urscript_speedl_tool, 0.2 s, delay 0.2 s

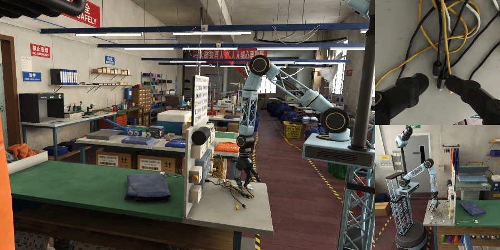R 369 621 1611, 0 100 -5, 78 3 63, 22, tips 0 -24 176, 30 124 158, 0 21 178, -30 124 157. Base. Camera 702, 0 15 99, 100 -3 0

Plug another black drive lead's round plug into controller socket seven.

speedl(in_tool([-0.001, -0.002, 0.041, 0.00, 0.00, 0.00]), a=5)
rq_move(218)
set_thumb([0.000, 0.000, 0.000])
set_index([0.000, 0.000, 0.000])
set_middle([0.000, 0.000, 0.000])
set_ring([0.000, 0.000, 0.000])
set_base([0.000, 0.000, 0.00])
